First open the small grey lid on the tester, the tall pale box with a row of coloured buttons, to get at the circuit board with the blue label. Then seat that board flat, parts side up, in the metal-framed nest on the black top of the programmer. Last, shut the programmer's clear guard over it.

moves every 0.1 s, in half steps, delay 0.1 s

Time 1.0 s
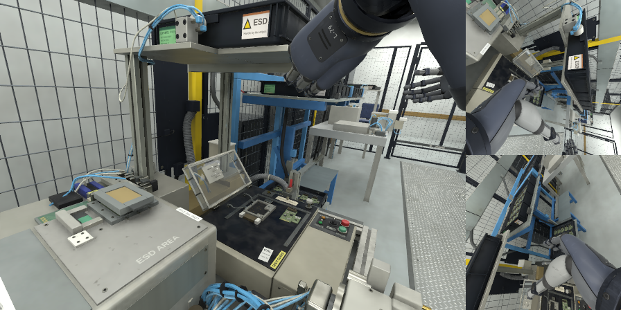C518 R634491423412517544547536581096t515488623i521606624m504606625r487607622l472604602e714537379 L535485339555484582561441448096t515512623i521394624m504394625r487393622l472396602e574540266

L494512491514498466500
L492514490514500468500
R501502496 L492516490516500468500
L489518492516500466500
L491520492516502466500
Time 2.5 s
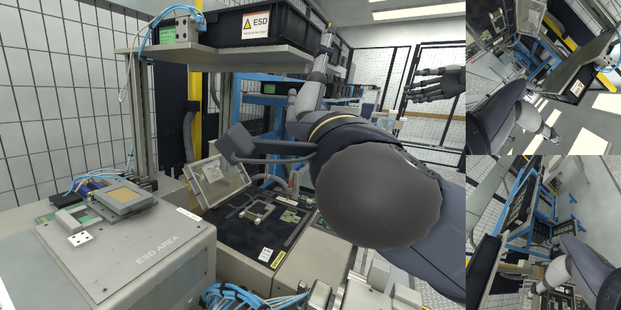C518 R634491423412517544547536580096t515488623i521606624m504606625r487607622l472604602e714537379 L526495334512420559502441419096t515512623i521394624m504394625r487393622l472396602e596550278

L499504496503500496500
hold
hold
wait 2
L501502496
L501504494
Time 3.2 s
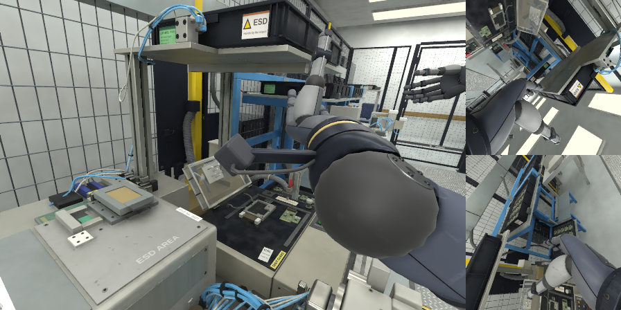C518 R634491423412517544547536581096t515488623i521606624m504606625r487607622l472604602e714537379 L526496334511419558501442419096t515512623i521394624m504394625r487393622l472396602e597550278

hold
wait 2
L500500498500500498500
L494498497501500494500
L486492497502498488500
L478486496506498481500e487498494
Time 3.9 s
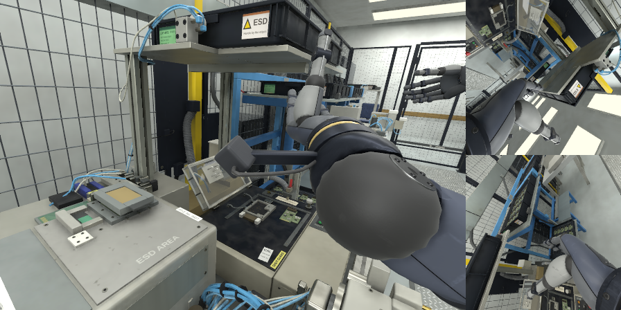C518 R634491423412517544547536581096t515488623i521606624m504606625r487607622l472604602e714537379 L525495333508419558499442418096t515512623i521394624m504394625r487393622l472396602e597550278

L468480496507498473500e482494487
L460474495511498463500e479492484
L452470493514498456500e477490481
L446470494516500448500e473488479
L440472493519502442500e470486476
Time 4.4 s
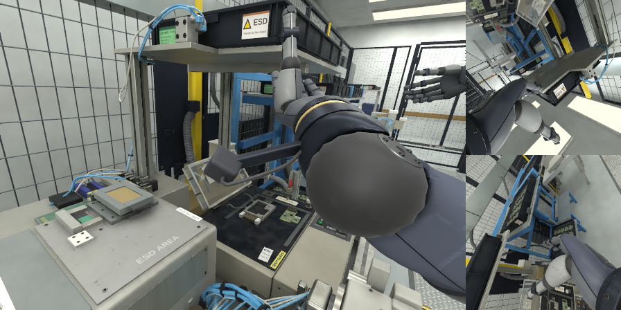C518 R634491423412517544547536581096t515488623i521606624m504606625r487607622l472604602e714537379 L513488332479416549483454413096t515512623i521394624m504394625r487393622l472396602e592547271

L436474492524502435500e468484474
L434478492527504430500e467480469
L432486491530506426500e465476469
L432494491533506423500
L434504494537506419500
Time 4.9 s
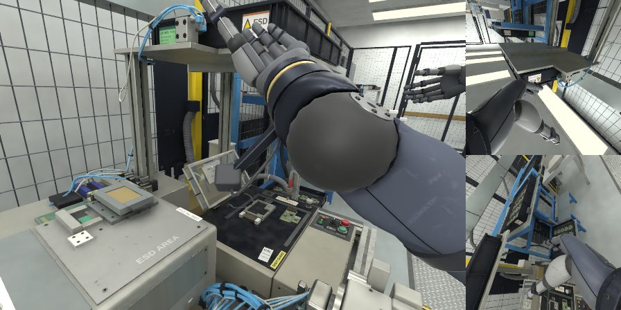C518 R634491423412517544547536581096t515488623i521606624m504606625r487607622l472604602e714537379 L492482330430436532461496408096t515512623i521394624m504394625r487393622l472396602e585540262

L438512497542506418500
L443522498544506419500
L449530499546504419500
L456538498545500421500
L462544497545496425500e457468482
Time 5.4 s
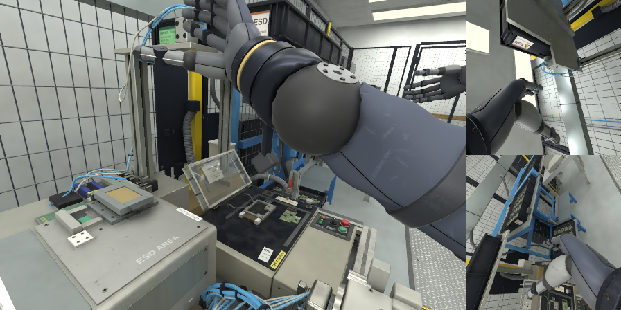C518 R634491423412517544547536581096t515488623i521606624m504606625r487607622l472604602e714537379 L475489330402493521479559422096t515512623i521394624m504394625r487393622l472396602e577531253

L468548496545494431500e456470486
L474548495544490437500e457470488
L481550494539488442500e459470492
L487548494536486448500e460472495
L494544491533484455500e462474497
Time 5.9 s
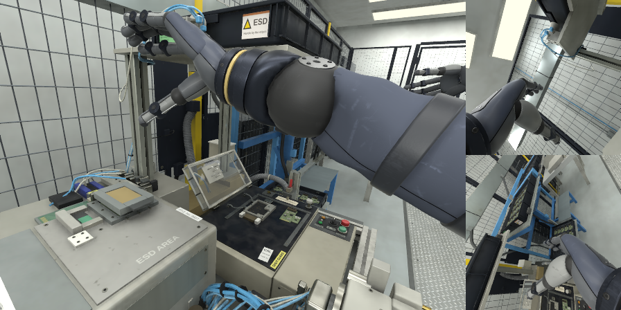C518 R634491423412517544547536581096t515488623i521606624m504606625r487607622l472604602e714537379 L467504329412543521530583454096t515512623i521394624m504394625r487393622l472396602e570522247

L496540491527486462500e464478499
L498534489522486471500e467484504
L500528492517488477500e469486504
L499520494511490484500e470490507
L499512494506494491500
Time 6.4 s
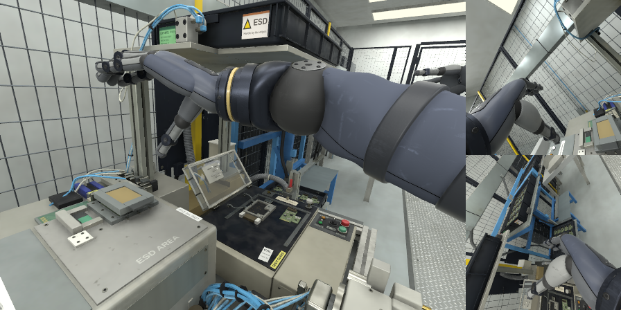C518 R634491423412517544547536581096t515488623i521606624m504606625r487607622l472604602e714537379 L467514328425563523559578478096t515512623i521394624m504394625r487393622l472396602e567517245

L501506494503498496500
hold
hold
hold
R501506496 L500508498
R501520496e504516501 L500520498e479520512
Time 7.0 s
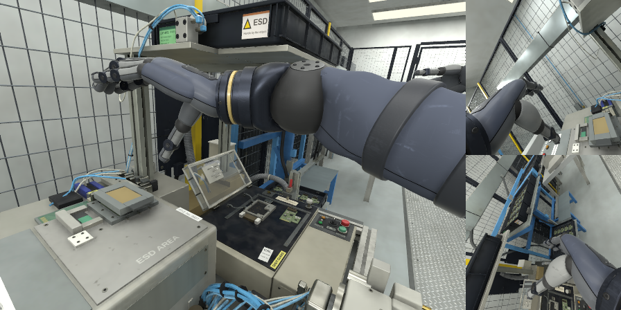C518 R634491423412517544547536581096t515488623i521606624m504606625r487607622l472604602e714537379 L467515327427564523561577481096t515512623i521394624m504394625r487393622l472396602e567517245

R500536498e504534503 L501536496e480536510
R500548498e504544499 L501550496e483548513
R500550498e507544495 L500552498e485552515
R501548496e507542497 L500548498e483548513
R501544496e504540501 L501542496e482544511
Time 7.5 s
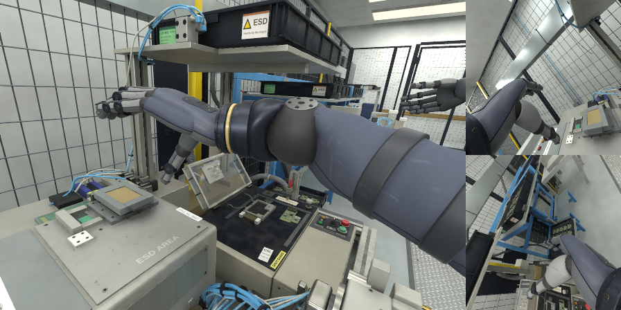C518 R634502423412517544547536581096t515488623i521606624m504606625r487607622l472604602e715549378 L467526327427564523561577481096t515512623i521394624m504394625r487393622l472396602e567529246

R499540496e501538504 L501540496e482544511
R499536496e499534508 L500536498e480540510
R500524498e495526513 L500526498e476530508
hold
R501500496
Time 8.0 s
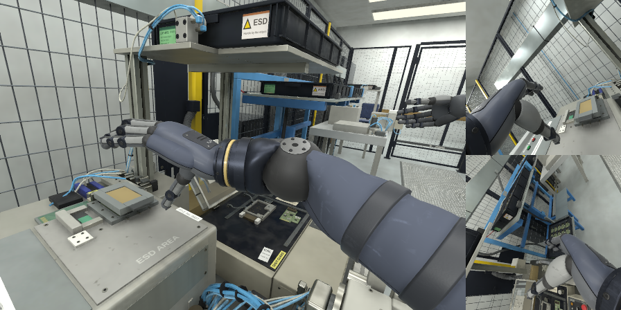C518 R634511423412517544547536580096t515488623i521606624m504606625r487607622l472604602e714557380 L467535327427564523561577481096t515512623i521394624m504394625r487393622l472396602e566537245

hold
hold
hold
L500502498
Li499500500m500513500r500505501
Li497500500m500539491r500528499l501515506
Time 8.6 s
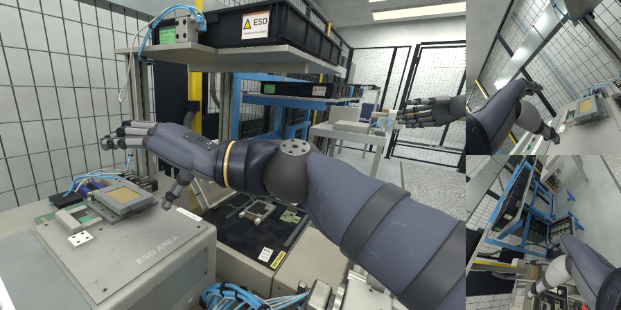C518 R634511423412517544547536581096t515488623i521606624m504606625r487607622l472604602e714557379 L467535327427564523561577481096t515512623i521394624m504394625r487393622l472396602e566537245

Li495500500m501556468r501560477l505546502
Li495500500m502546454r502559452l507563478
Lm502523460r505534448l506547454
Lm501506479l504519457
Ll500500479
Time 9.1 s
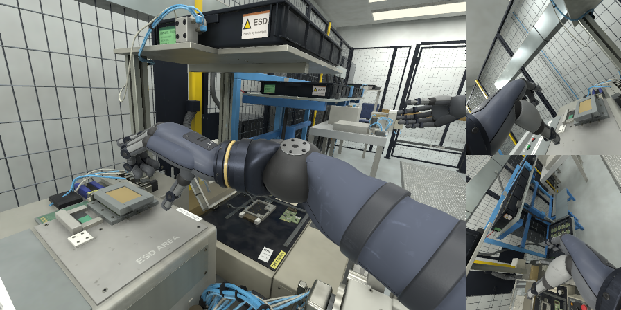C518 R634511423412517544547536581096t515488623i521606624m504606625r487607622l472604602e714557379 L467535327427564523561577481072t515512623i515395624m506456578r490460573l478463573e566537245

Lr500499497l501500496
Ll501499498
Lr500500499l501500498
hold
Ll500500499
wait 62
L494516509501500504500t500497501i500508502
L483534523504500509500t500489502i500510502
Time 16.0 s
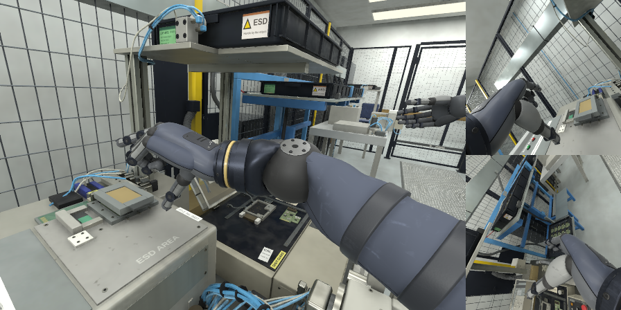C518 R634511423412517544547536581096t515488623i521606624m504606625r487607622l472604602e714557379 L467535327426564523561577481072t515512623i515395624m506456575r490460566l479461560e566539247

L474554540506500513500t500489501i500509501
L468566551505500517500t500494500i500505500
L465562555505500517500t500497500i500504500e501588612
L466552551506500513500t500499500i500502500e498570609
R501502496 L502506498500500500500t500490501i500510501m500500498r500500499l500500499
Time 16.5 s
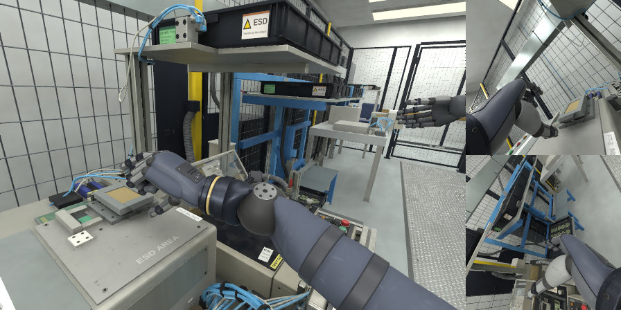C518 R634511423412517544547536581096t515488623i521606624m504606625r487607622l472604602e714557379 L460546337419554525551584484054t515501625i515407625m506457575r490460566l479461560e569556262

Lt500481500i501519500m500500497r500500497l500500497
Lt501474499i502525499m500500497l501500497
L498506502t501478498i501519498m500500497r500500497
Lt501487498m500500497r500500497l501499497
L498504500500500500500t500495499i500502500m500500497
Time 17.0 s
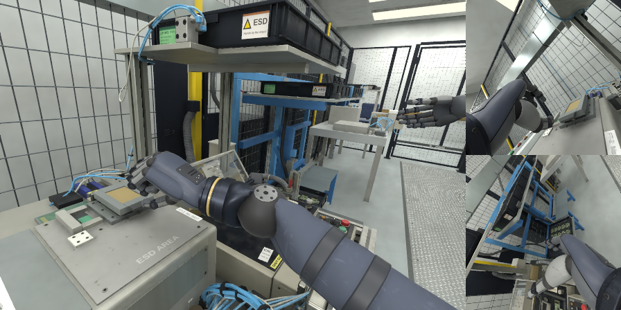C518 R634511422412516544547536581096t515488623i521606624m504606625r487607622l472604602e714557379 L460547337419554524551584483014t516474624i517434625m506456571r491460562l479461557e568556263

Lt500499500m500500497r500500497l500500498e483494505
Lt500501500m500500497r500500497l500500498
L498500500m500500497l500500498e478488500
Lm500500497r499499498l500499498
R503500494 Lm500500497l500499498
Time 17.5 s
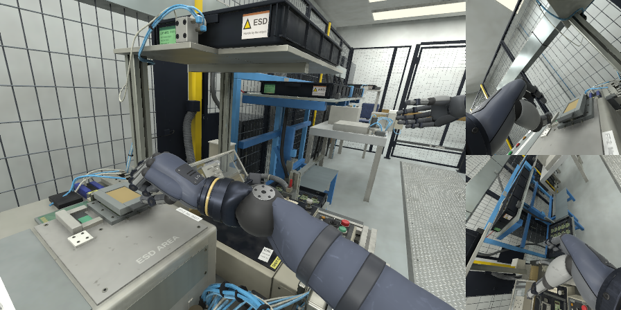C518 R634511423412517544547536580096t515488623i521606624m504606625r487607622l472604602e714557379 L460547338419554524551584483012t516472623i517434625m506456566r491460558l479460553e567554261

Lm500499498r499499499
Lr500499499l500499499
L500502498t499526501i498474500m500500511r500500509l501502508
Lm500501511r500501509e474482495
Le459458478
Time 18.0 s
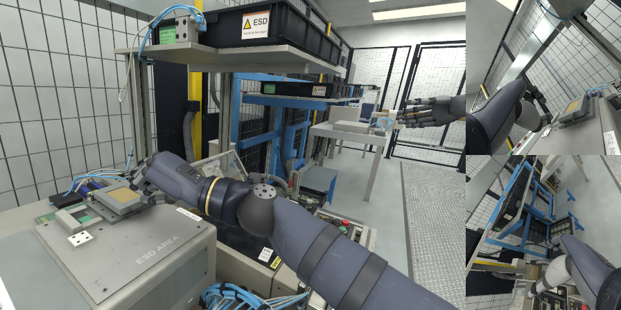C518 R634511423412517544547536581096t515488623i521606624m504606625r487607622l472604602e714556379 L460547337419554524551584483031t516484625i516420626m506457569r490460562l479461556e566552259

L501502496l500500502e450446474
Le446440476
Lt500501500e442434481
Le441430487
Le440428495
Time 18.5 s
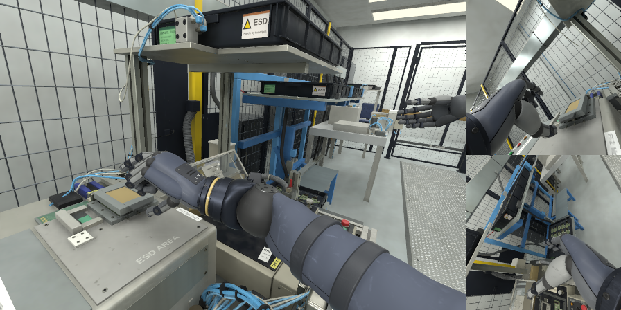C518 R634511423412517544547536581096t515488623i521606624m504606625r487607622l472604602e714556379 L460547337419554524551584483051t515498624i515408625m506457574r490460566l479461560e555534250

Le449444503
hold
hold
hold
L497508504
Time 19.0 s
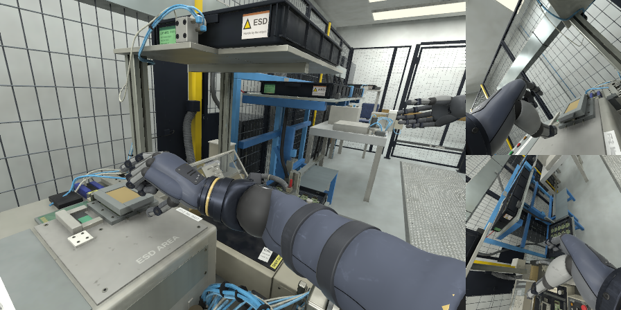C518 R634511423412517544547536580096t515488623i521606624m504606625r487607622l472604602e714556379 L460547337419554524551584483051t515498624i515408625m506457574r490460566l479461560e551527249

L494516513502500502500e486532532
L486522522503500505500e490552543
L483526527505500505500
L479520525
L476510520502500502500
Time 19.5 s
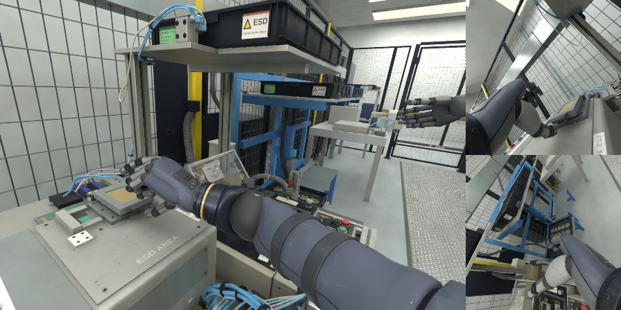C518 R634511423412517544547536580096t515488623i521606624m504606625r487607622l472604602e714557379 L456551343418551525548586485051t515498624i515408625m506457574r490460566l479461560e549536256

L477506514
L484504511
L491500506
L496494501
L498484498
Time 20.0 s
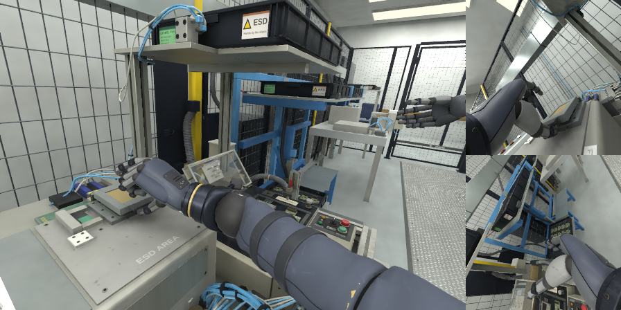C518 R634511423412517544547536581096t515488623i521606624m504606625r487607622l472604602e714557379 L451552347417550525548587485053t515500624i515408625m506457574r490460566l479461560e546537260

L500472498e480484508
L498460502t500496501e474476507
L493450505e470474511
L486444508e466472516
L479440512t500497500
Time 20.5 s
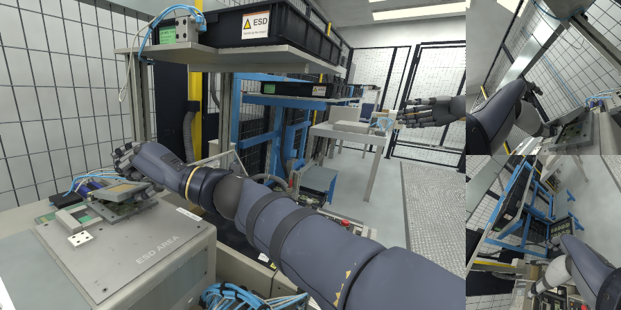C518 R634511423412517544547536581096t515488623i521606624m504606625r487607622l472604602e714556379 L450541348417550525548587485052t515499625i515408625m506457574r490460566l479461560e542531259

L472442519e463488536
L465444524e459490543
R498500498 L458448529
L451456532t501499500
L449468533
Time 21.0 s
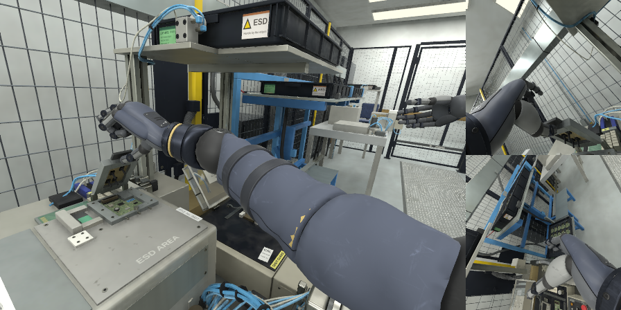C518 R634511423412517544547536581096t515488623i521606624m504606625r487607622l472604602e714556379 L440526355417550525548586485050t515497624i515408625m506457574r490460566l479461560e533526268

L449476535t501500500e451462558
L453486534t500501500e454462559
L458492529e459462557
L465496522
L474500518t500501500
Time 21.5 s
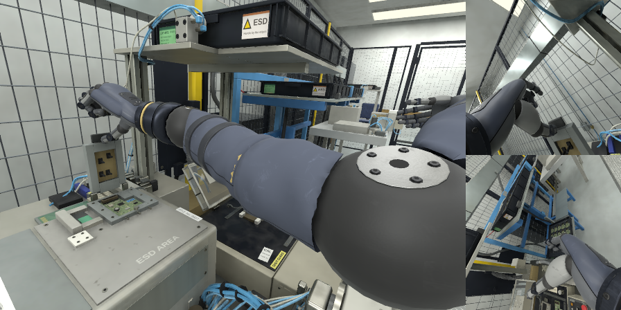C518 R634511423412517544547536580096t515488623i521606624m504606625r487607622l472604602e714557379 L427521364417550525548587485050t515498624i515408625m506457574r490460566l479461560e524519279

L484504511
L491502504
L496502499
hold
hold
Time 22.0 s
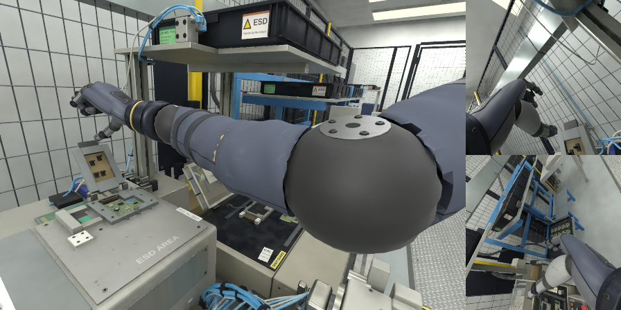C518 R634511423412517544547536581096t515488623i521606624m504606625r487607622l472604602e714557379 L422521367417550525548587485051t515498624i515408625m506457574r490460566l479461560e522517282

hold
hold
hold
L506502499
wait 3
L507506493503496494500t500496498i500508491
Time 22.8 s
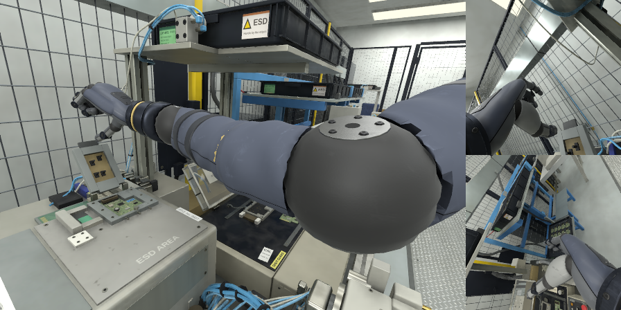C518 R634511423412517544547536581096t515488623i521606624m504606625r487607622l472604602e714557379 L423521367417550525548587485051t515498624i515408625m506457574r490460566l479461560e522517282

L512512490506490489500t500491491i501514482
L517518487511484484500t500487483i501512484
L519524485514478478500t501491485i501503493
L519526483515476476500t500497492i501503498
L519526483515476476500t500497496e485478528
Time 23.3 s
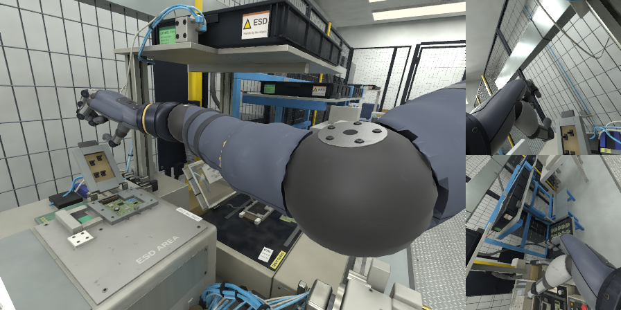C518 R634511423412517544547536580096t515488623i521606624m504606625r487607622l472604602e714557379 L427527364423561518562578503030t516485608i516422609m506457574r490460566l479461560e522519283

L519528483513476476500t500498500i500502499
L519524483513476476500t501490497i501508497m500500498r500499498l500499498
L519526483515476476500t500499500i499500500m500499500r500499500l500499500
L519526483515476476500i500499501m500500501r500500501
L520526481515476476500m500500501l500500501
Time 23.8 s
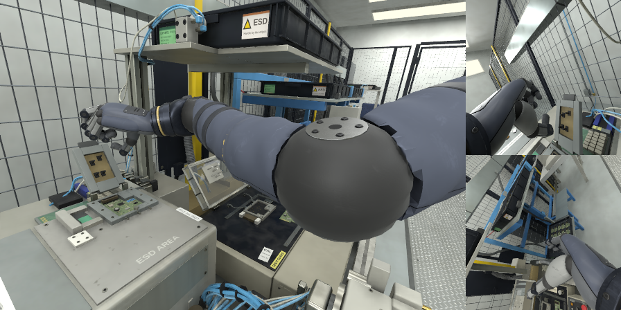C518 R634511423412517544547536580096t515488623i521606624m504606625r487607622l472604602e714556379 L432535360434575511574561529024t516480607i516426607m506456574r490459566l479460559e521518287

L520526481515476476500t500501500
L520526481515476476500
L520526481513478476500
L520526479515478476500e489484526
L520528479515476476500
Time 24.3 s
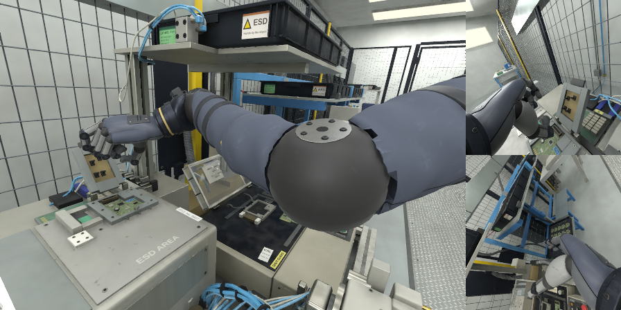C518 R634511423412517544547536581096t515488623i521606624m504606625r487607622l472604602e714556379 L437542355450586509575538554025t516481607i517425608m506456574r490460566l478461560e520519291

L520528479515476476500
L518528479515476476500
L518528479513476476500
L520526479513478476500
L518526481514480478500
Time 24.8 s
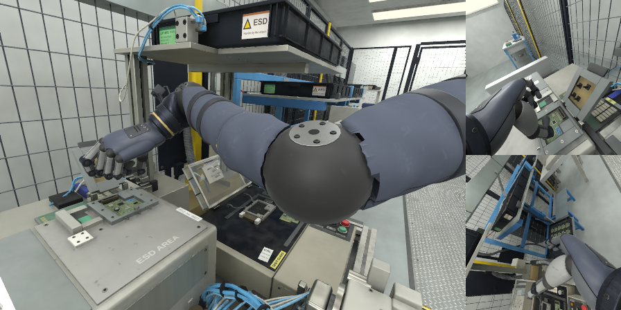C518 R634511423412517544547536580096t515488623i521606624m504606625r487607622l472604602e714556379 L442550351468594512566513574025t516481607i517425608m506456574r490460566l478461560e520520294

L515524483512482482500
L513518484509486485500
L510512488506490491500
L507506493503496494500
hold
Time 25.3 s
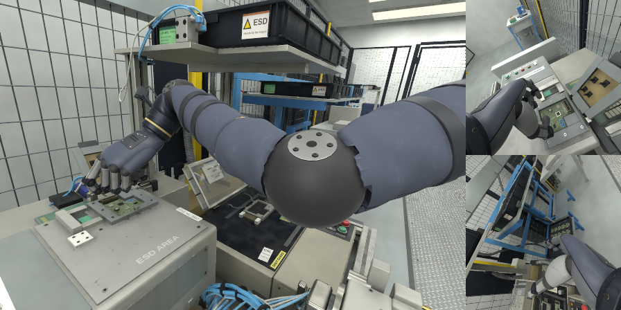C518 R634511423412517544547536581096t515488623i521606624m504606625r487607622l472604602e714556379 L445554349478596516558500582025t516481607i517425608m506456574r490460566l478461560e520522296

L505502495500500500500
hold
hold
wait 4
L496508501498500498500
L486516508497500495500
